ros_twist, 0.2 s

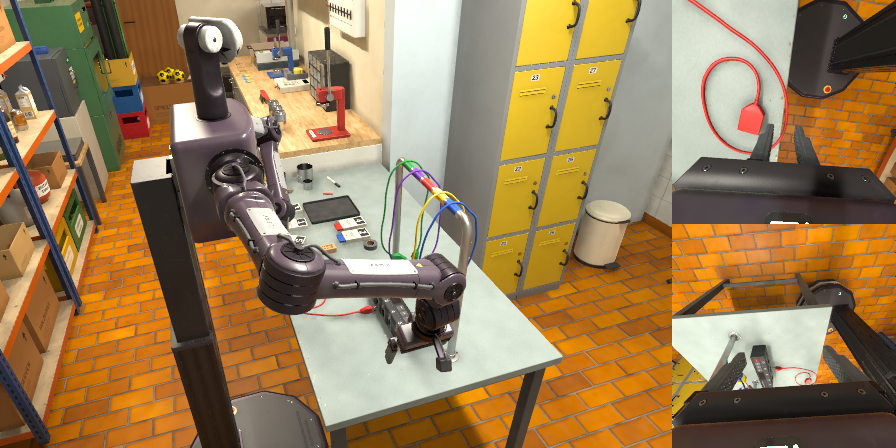R 386 -423 1068, 0 37 -93, -100 -1 0, 110. L 190 212 830, 0 0 -100, -100 -4 0, 28. Base. Camera 26 -1089 1873, 23 82 -53, 96 -29 -3

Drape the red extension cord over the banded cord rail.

right_twist: {linear: {x: 0.000, y: 0.000, z: 0.000}, angular: {x: 0.00, y: 0.00, z: 0.00}}
right_gripper: {position: 0.110}
left_twist: {linear: {x: -0.015, y: 0.008, z: -0.025}, angular: {x: 0.02, y: 0.02, z: -0.07}}
left_gripper: {position: 0.028}
cmd_vel: {linear: {x: 0.000, y: 0.000}, angular: {z: 0.00}}
